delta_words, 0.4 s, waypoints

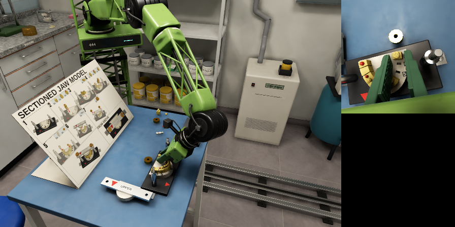R -40 617 610, -61 77 21, 33 1 94, 22. Base. Camera 1513, 0 57 82, 100 1 0

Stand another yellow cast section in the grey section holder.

R right 13 up 49 near 17 ccw 14 tipright 4 B500500500
